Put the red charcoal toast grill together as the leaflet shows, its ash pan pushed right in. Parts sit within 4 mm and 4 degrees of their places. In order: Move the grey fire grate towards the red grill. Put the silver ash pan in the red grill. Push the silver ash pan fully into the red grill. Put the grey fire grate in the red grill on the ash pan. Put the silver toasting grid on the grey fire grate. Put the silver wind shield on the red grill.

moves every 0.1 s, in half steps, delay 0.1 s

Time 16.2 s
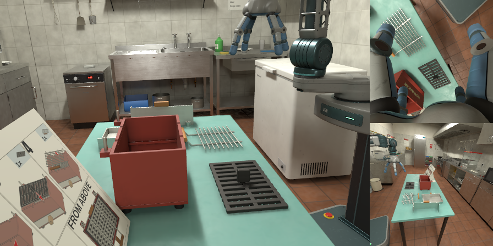C520 R556521487500600500534500406160t500407658i593500658m500593658r407500658e612465530

hold
B502500503
B507500511
B515500523
B522501535
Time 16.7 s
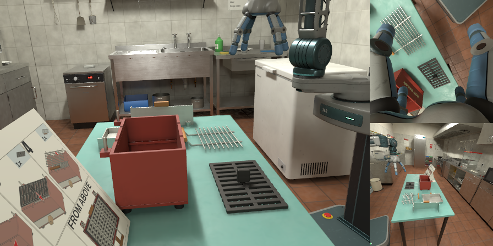C520 R555521485500600500536500407160t500407658i593500658m500593658r407500658e611465529

R499500496 B529501545
B535502553
B541502561
B545503568
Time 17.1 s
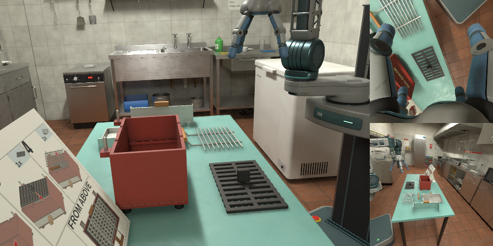C520 R549521463500600500549500413160t500407658i593500658m500593658r407500658e600465517

B548503573
R501500498 B550504576
B552504577
B552504577
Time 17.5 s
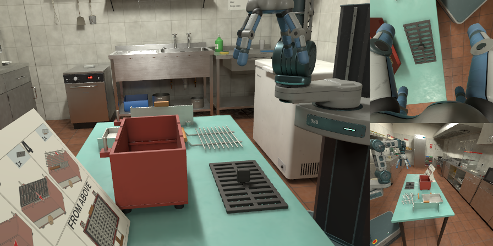C520 R547521429500600500567500426160t500407658i593500658m500593658r407500658e585465493

R500500500 B551504575
B548504572
B545503567
B541503560
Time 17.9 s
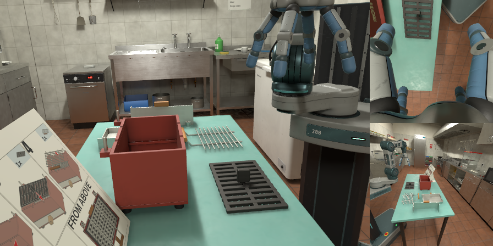C520 R553521394500600500582500443160t500407658i593500658m500593658r407500658e574465465

B537502554
B531502545
B524501535
R499500502 B516501524
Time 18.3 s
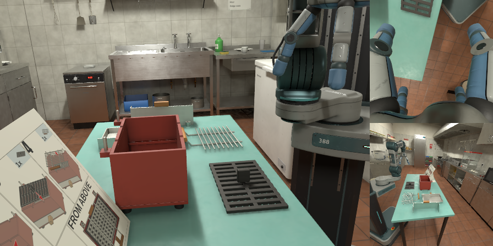C520 R561521371500600500590500457160t500407658i593500658m500593658r407500658e571465443

B509501513
R497500503
hold
hold
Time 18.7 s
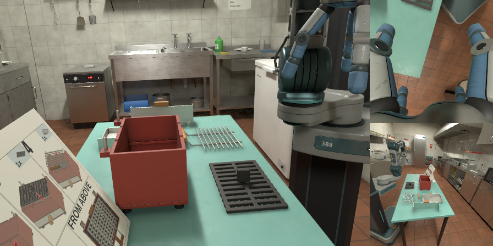C520 R563521367500600500592500460160t500407658i593500658m500593658r407500658e571465437

hold
hold
hold
R496508507500512500500t500504500i496500500m500496500r504500500e488500514 B500500500
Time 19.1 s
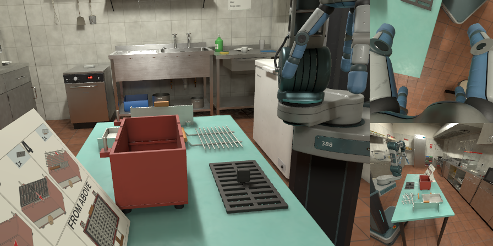C520 R563521367500600500592500460160t500407658i593500658m500593658r407500658e571465437

R491518517500524500500t500512500i488500500m500488500r512500500e485500526
R483532532500540500500t500512500
R478542538500554500500t500511499i489500499m500489499r511500499
R476548543500562500500t500511499i490500499m500489499r511500499
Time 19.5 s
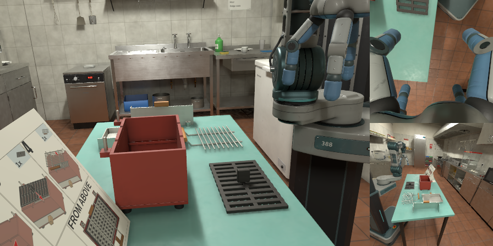C520 R560526371500600500581500441144t500419658i582500658m500582658r418500658e569465442

R473550548500566500500t500512500i489500500m500489500r511500500
R473552548500566500500t500513500i488500500m500488500r512500500
R475552547500566500500t500513500i488500500m500488500r512500500e495502539
R475552547500566500500t500512500i488500500m500488500r512500500
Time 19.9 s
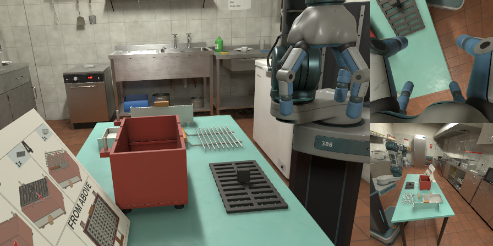C520 R555537381500600500544500410115t500434657i569500658m500569658r431500658e569465451

R473552548500566500500t500512500i488500500m500488500r512500500
R474552546500566500500t500512500i488500500m500488500r512500500
R475552547500566500500t500512500i488500500m500488500r512500500
R473552550500566500500t500512500i488500500m500488500r512500500
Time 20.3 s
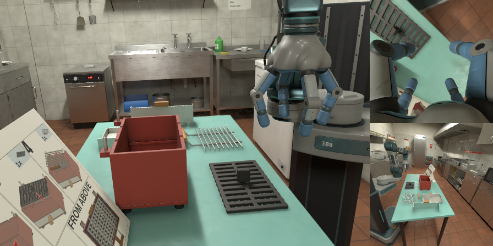C520 R549548391500600500496500400086t500450657i555500658m500555658r446500658e569465458

R473552548500566500500t500512500i488500500m500488500r512500500
R474552546500566500500t500511500i488500500m500488500r512500500
R475550547500566500500t500505500i488500500m500488500r512500500e496498514
R473550548501568502500t500503500i495500500m500495500r505500500e483494514
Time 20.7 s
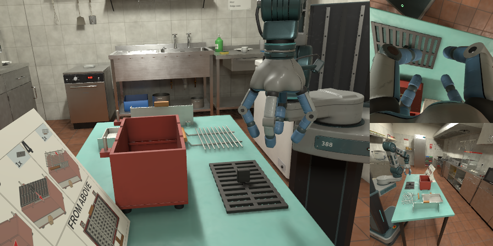C520 R544560401500600500449500414057t500464657i541500658m500540658r460500658e571466461

R473552548501568502500i495500500m500495500r505500500e476494511
R475552547500566500500t500506499i493500498m500493498r507500498e476496510
R475552547500566500500t500501500i497500500m500498500r502500500e477498507
R475550547500564500500e476498503
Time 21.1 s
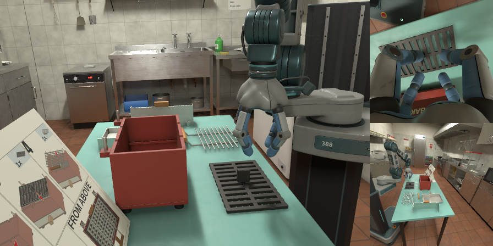C520 R538571411500600500414500448045t500468657i533500657m500533657r467500657e567465464

R476548545500562500500e476500503
R480538536498550501500e480502504
R485526526498534501500e487504504
R493514512498518501500
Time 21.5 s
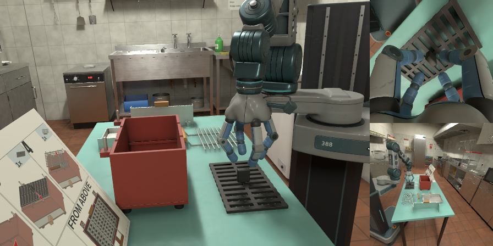C520 R533580420500600500401500486048t500467657i533500658m500534657r466500658e562465464

R499504504500506500500
R500500500
hold
hold
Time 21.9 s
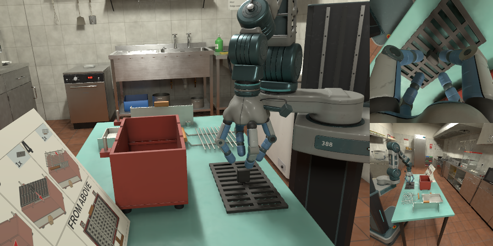C520 R533581421500600500400500492048t500467657i533500658m500534658r466500658e561465464

R498512499
R493526498
R494536500e480512481
R498536501e481516485
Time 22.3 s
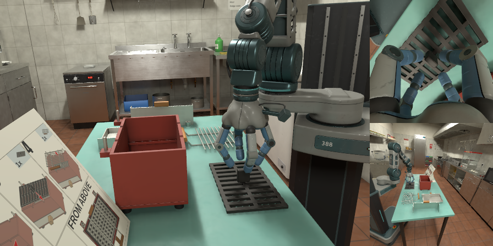C520 R532585420500600500400500491048t500467657i533500658m500534658r466500658e559466461

R502530501e487514485
R501524498e489512485
R499516498
hold
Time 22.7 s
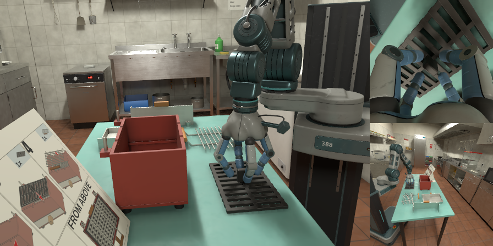C520 R532591420500600501400500491048t500467657i533500658m500534658r466500658e556469458

hold
R500500500
Rt500504500i495500500m500495500r505500500
Rt500512500i488500500m500488500r512500500
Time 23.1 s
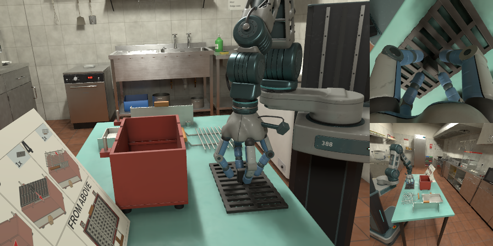C520 R532591421500600500400500491048t500467657i533500658m500534658r466500658e556469458

Rt500512500i488500500m500488500r512500500
Rt500512500i487500500m500488500r512500500
Rt500499500i487500500m500490500r513500500
Rt500506497i494500497m500492496r506500497
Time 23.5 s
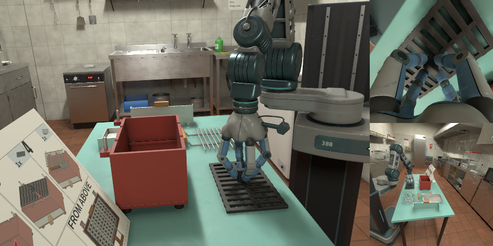C520 R532591421500600500400500491028t500477659i519500658m500524659r480500658e556469458

Rt500517491i482500488m500476486r518500488
Rt500528484i472500477m500464475r528500477
Rt500530482i469500475m500460471r531500476
Ri471500477
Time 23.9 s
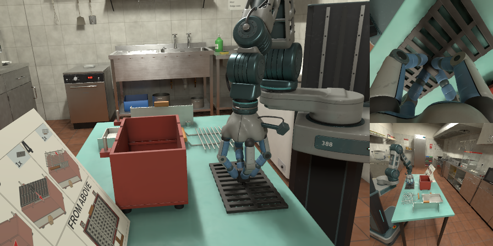C520 R532592421500600500400500491025t500478657i513500654m500521658r486500654e555469457

R500496500t500528483i471500478r529500478
R500482500m500461471
R500466500
R499452498
R500450500
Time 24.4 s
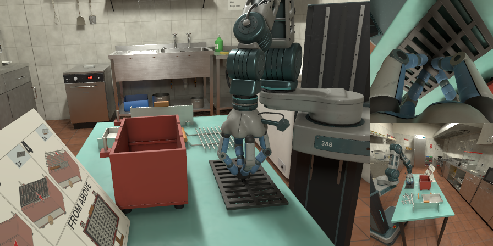C520 R532588421500600500400500491025t500478657i513500655m500521658r486500655e557468459

R500454500
Ri472499479m500460470r528499479
hold
hold
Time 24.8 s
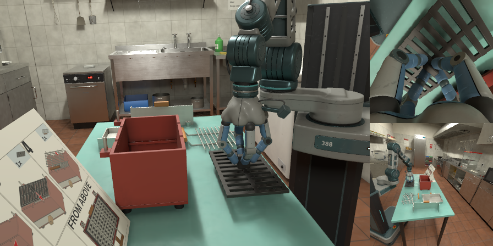C520 R532582421500600500400500491025t500478657i513500655m500521658r486500655e560466464

hold
hold
R504494480
R510498457i473499480r528499480
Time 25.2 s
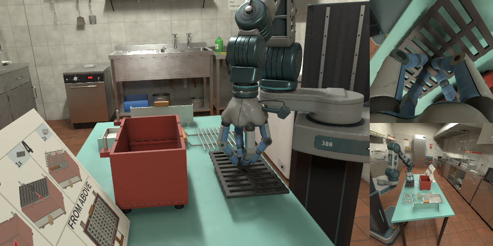C520 R532582421500600500400500492025t500478657i513500655m500521658r486500655e560466464

R516502428499500502500
R521504412
R522508408t500529482i473499480m500459469r527499480
R520510416
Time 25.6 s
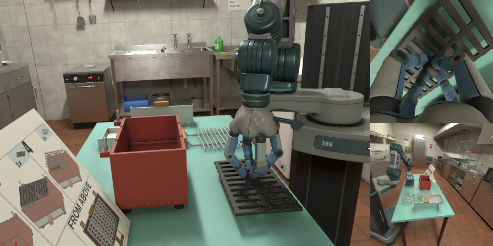C520 R535584405499600500400499491025t500478657i513500655m500521658r486500655e557468454

R513516441i473499480r527499480
R510520470501500502500i473499481r527499481
R503520491i473499481m500459468r527499481
R502516499i474499481r527499481
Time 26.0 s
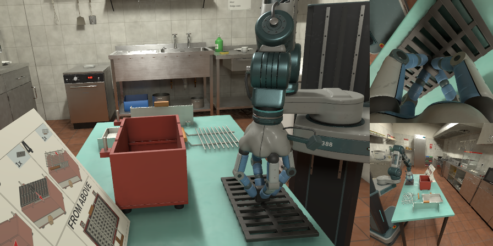C520 R538590394498600501400498492025t500478657i513500655m500521658r486500655e556471440

R501506502i473499481r527499481
Ri474499481r527499481
Ri474498481r526498481
Ri474498481r526498481
R501504502t500523488i480499487m500467478r520499487
Rt500508496i493500496m500488494r507500496
Rt500499500i501500500m500501500r499500500
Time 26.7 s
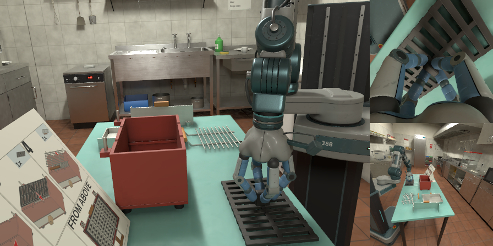C520 R538592394498600500400498492025t500478657i513500655m500522657r486500655e555472438

Rt500497500i503500500m500503500r497500500
Rt500495500i505500500m500505500r495500500
Rt500488500i518500501m500511499r483500501
Rt500491500i518500502m500510500r484500502
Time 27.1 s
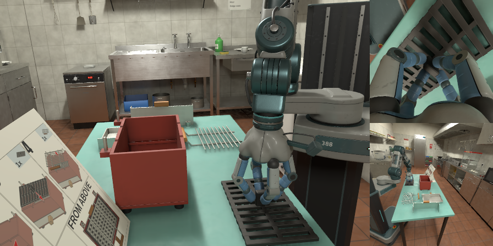C520 R538592394498600500400498492035t500473657i518500655m500526658r482500655e555472438

Rt500496500i513500502m500506500
Ri505500501r495500501
Rr498500501
hold
hold
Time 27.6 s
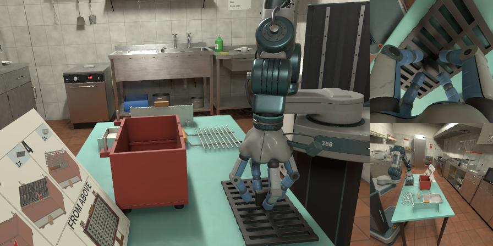C520 R538592394498600500400498492049t500466657i533500657m500534657r467500657e555472438

R500480500t500492500i509500500m500508500r492500500
R498460501500502500500
R496442507500504500500r493500500
R489436518500508500500
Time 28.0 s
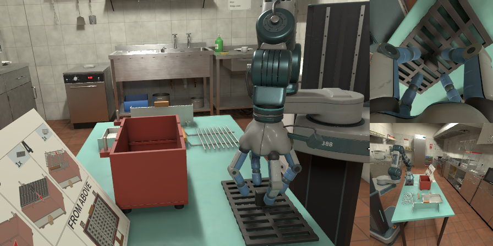C520 R538587394498600500400498492062t500459657i540500657m500540658r461500657e556471441

R469442543501518502500
R452450569501528504500
R442452585501534504500
R439450588501536504500
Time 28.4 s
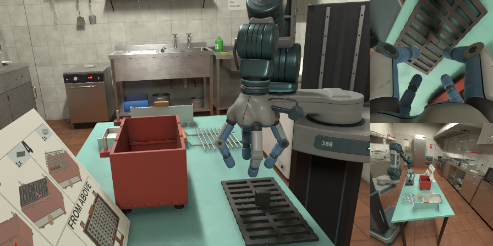C520 R530575405496600500400496507064t500458657i542500657m500542658r459500657e559467454

R437450588501536504500
R435452589502536506500
R435452589504536505500
R435454587503536503500
